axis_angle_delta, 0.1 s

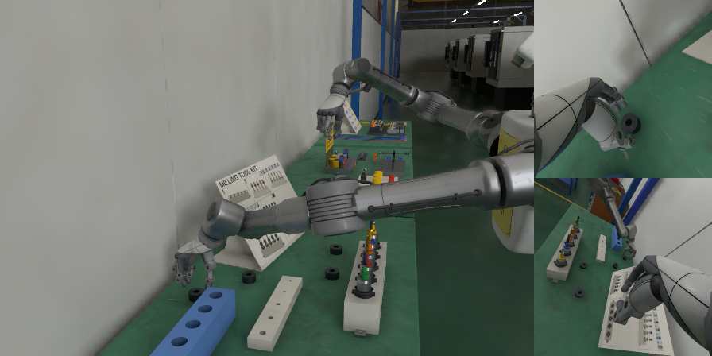R 588 -389 355, 0 0 -100, 40 92 0, 8, tips 17 34 123, 18 68 124, 7 47 80, -11 43 71. L 862 125 46, -1 0 -100, -99 16 1, 55, tips 13 -15 134, 26 -87 135, 7 -87 135, -11 -43 71. Base. Camera 341 1155 627, 29 -92 -25, -96 -29 -2

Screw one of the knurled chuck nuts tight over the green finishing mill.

right position: 0.0 0.0 0.0; gripper: 0.8; thumb: 0.0 0.0 0.0; index: -0.1 0.0 0.0; middle: 0.0 0.0 0.0; ring: 0.0 0.0 0.0
left position: 0.2 0.0 -0.6; rotation: -0.25 -0.45 0.86 1.1; gripper: 5.6; thumb: 0.0 0.0 0.0; index: 0.0 0.0 0.0; middle: 0.0 0.0 0.0; ring: 0.0 0.0 0.0
base: 0.0 0.0 0.0
